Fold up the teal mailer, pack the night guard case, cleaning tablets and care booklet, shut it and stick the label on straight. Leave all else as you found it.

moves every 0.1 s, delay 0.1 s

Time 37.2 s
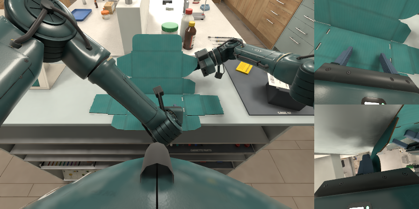C549 R523596376412547492509500400000e583552309 L503611342500559581600500500080e452527314 E500550

R495492470502480492500
R496497477501485494500
R497501489500492497500
R499502498
hold
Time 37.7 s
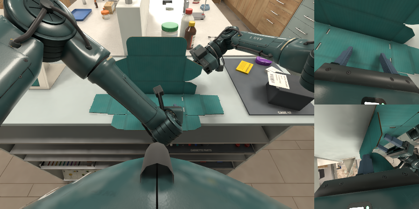C549 R522592365422556472534500406000e583544310 L503611342500559581600500500080e452527314 E500550

hold
R494506492501494498500
R489510483502489495500
R487513480503492492500
R488515482503499491500
R491515485504507490500
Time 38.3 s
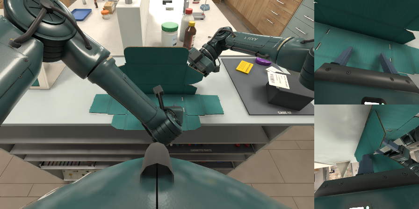C549 R518595359429562466543500410000e583542310 L503611342500559581600500500080e452527314 E500550

R494514488504512490500
R497512488503516490500
R498512488502518489500
R499512489502516490500e508476494
R499514488500512491500
